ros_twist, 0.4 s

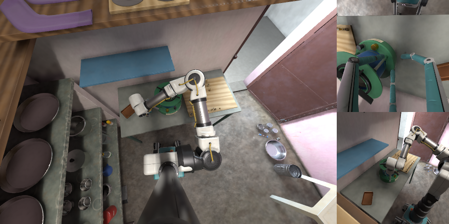R 440 90 176, 20 -26 -95, 35 92 -18, 56, tips 0 -35 199, 30 17 199, -30 17 199. Base. Camera 53 -6 1077, 36 -3 -93, -9 -100 0

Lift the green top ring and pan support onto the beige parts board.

twist: {linear: {x: 0.072, y: -0.082, z: 0.184}, angular: {x: 0.26, y: 0.33, z: 0.54}}
gripper: {position: 0.090}
thumb: {thumb_x: 0.000, thumb_y: -0.026, thumb_z: 0.000}
index: {index_x: 0.025, index_y: 0.014, index_z: 0.000}
middle: {middle_x: -0.025, middle_y: 0.016, middle_z: 0.000}
cmd_vel: {linear: {x: 0.000, y: 0.000}, angular: {z: 0.000}}
